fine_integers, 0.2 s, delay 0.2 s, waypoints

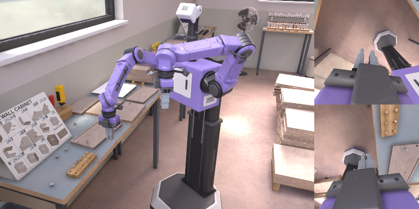R 581 8 923, 1 0 -100, 55 -83 1, 5. L 455 280 1173, 1 0 -100, -48 -88 0, 19. Base. Camera 1125 1102 1663, -55 -72 -42, -80 60 1
58067,799,92319,30018,9082,112,468,45545,28018,117343,-30423,7825,-164,1882,0,0,0

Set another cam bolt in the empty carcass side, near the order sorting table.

58495,827,92054,30048,9220,48,31,46085,27927,117152,-30477,7849,-79,1882,96,0,-455
